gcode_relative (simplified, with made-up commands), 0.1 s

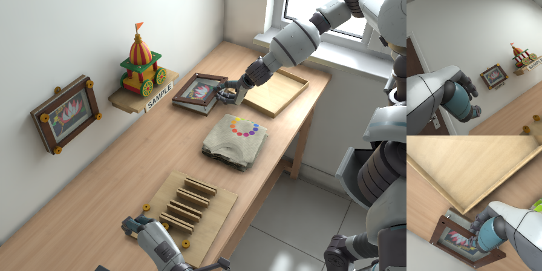R 775 -334 57, 96 8 -26, -26 -1 -96, 3, tips 23 45 154, 34 69 154, 13 69 154. L 533 472 248, 75 -15 -64, -63 13 -77, 24, tips 21 -35 153, 30 -80 155, 6 -80 155. Base. Camera 115 820 1112, 38 -60 -71, -85 -53 -1

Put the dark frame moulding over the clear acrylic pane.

T1 G91 G1 X-0.2 Y-0.7 Z-1.4 A-0.3 B2.0 C0.1 S0.0
T2 G91 G1 X0.0 Y0.0 Z0.0 A0.0 B0.0 C0.0 S24.3
